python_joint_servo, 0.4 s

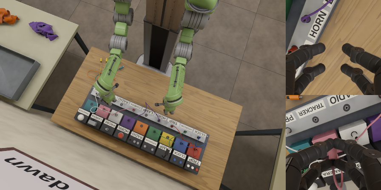R joints -13 7 55 52 48 -138 -8, 582 -98 198, 13 -4 -99, 32 95 0, 0, tips 18 -4 146, 18 5 145, -18 8 146, -18 -10 146. L joints 10 -29 88 47 51 -135 69, 463 264 167, 1 0 -100, -88 -47 0, 24, tips 18 20 147, 18 -20 146, -18 -20 146, -18 20 147. Torso joints 781. Base. Camera 701 196 1237, -23 -10 -97, -40 92 0
right.servo_j([-0.228, 0.129, 0.965, 0.904, 0.843, -2.402, -0.132])
right.gripper.move(0.000)
right.move_thumb(0.018, -0.004, 0.146)
right.move_index(0.018, 0.005, 0.145)
right.move_middle(-0.018, 0.008, 0.146)
right.move_ring(-0.018, -0.010, 0.146)
left.servo_j([0.173, -0.501, 1.539, 0.829, 0.886, -2.363, 1.204])
left.gripper.move(0.024)
left.move_thumb(0.018, 0.020, 0.147)
left.move_index(0.018, -0.020, 0.146)
left.move_middle(-0.018, -0.020, 0.146)
left.move_ring(-0.018, 0.020, 0.147)
torso.move(0.781)
base.move(0.000, 0.000, 0.000)

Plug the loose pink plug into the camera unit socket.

right.servo_j([-0.133, 0.078, 0.701, 1.178, 0.552, -1.936, -0.726])
right.move_thumb(0.018, 0.020, 0.130)
right.move_index(0.018, -0.029, 0.120)
right.move_middle(-0.018, -0.029, 0.121)
right.move_ring(-0.018, 0.028, 0.121)
left.servo_j([0.173, -0.503, 1.539, 0.829, 0.887, -2.364, 1.204])
left.move_index(0.018, -0.021, 0.146)
left.move_middle(-0.018, -0.020, 0.147)
